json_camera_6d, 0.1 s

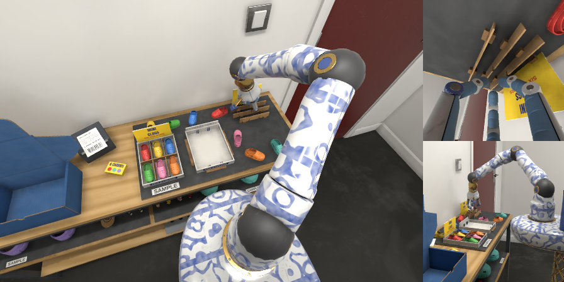R 181 -166 903, 34 28 90, -29 -88 38, 21, tips 0 -19 147, 16 9 147, -16 9 147. Base. Head -17 56. Camera 733, 0 -56 -83
{"arm": {"position": [0.181, -0.166, 0.903], "rotation": [-0.896, 0.388, 0.217, -0.288, -0.878, 0.383], "gripper": 0.021, "thumb": [0.000, -0.019, 0.147], "index": [0.016, 0.009, 0.147], "middle": [-0.016, 0.009, 0.147]}, "base": [0.000, 0.000, 0.000], "head": [-0.299, 0.978]}

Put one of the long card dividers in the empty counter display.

{"arm": {"position": [0.180, -0.155, 0.921], "rotation": [-0.895, 0.391, 0.214, -0.295, -0.879, 0.374], "gripper": 0.021, "thumb": [0.000, -0.019, 0.147], "index": [0.016, 0.009, 0.147], "middle": [-0.016, 0.009, 0.147]}, "base": [0.000, 0.000, 0.000], "head": [-0.299, 0.978]}
